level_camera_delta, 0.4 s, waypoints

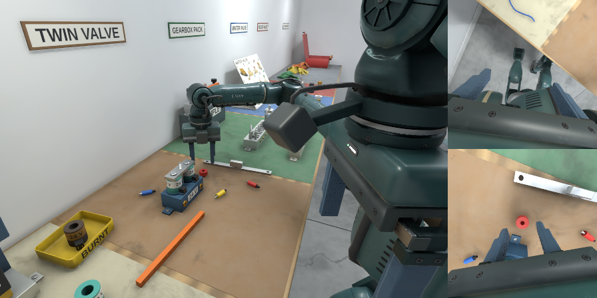R -67 391 704, 1 100 1, 99 -1 12, 50. L 125 195 177, 0 100 0, 2 0 100, 110. Base. Camera 453, 0 45 89, 100 0 0

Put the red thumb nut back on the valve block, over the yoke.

R500541499500500500500 B500500500
